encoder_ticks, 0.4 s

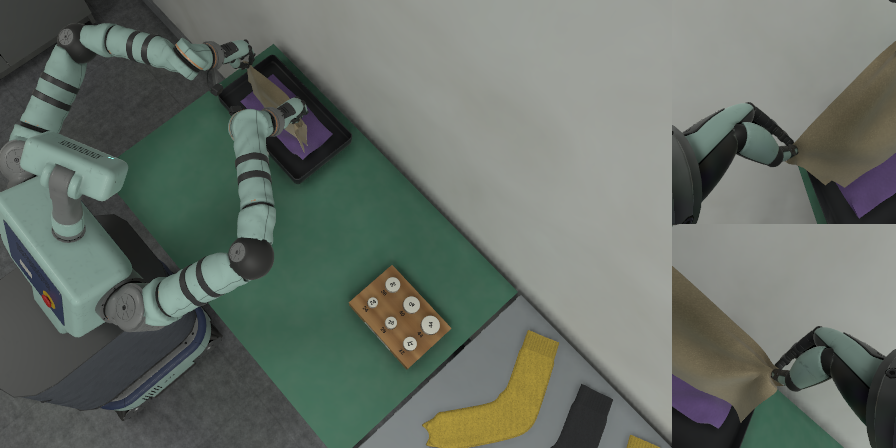R joints 141 58 -99 91 -129 74 -128, 703 -106 191, 27 -1 -96, 96 -2 27, 0, tips 12 34 103, 14 45 104, 5 38 53. L joints 125 55 -75 89 88 -89 91, 708 89 192, 27 0 -96, -96 2 -27, 0, tips 14 -33 103, 14 -44 104, 6 -38 53. Torso joints 74. Base. Camera 276 -702 1555, 22 23 -95, 75 -66 1
3654,2712,918,3084,579,2892,587,0,12,34,103,14,45,104,5,38,53,3473,2675,1199,3056,3047,1036,3082,0,14,-33,103,14,-44,104,6,-38,53,74,0,0,2048

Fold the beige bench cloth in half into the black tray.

3555,2627,931,2903,491,2737,631,0,14,43,99,15,36,100,5,38,53,3423,2583,1199,2859,2853,1219,2973,0,14,-43,99,16,-33,99,6,-38,53,75,0,0,2048
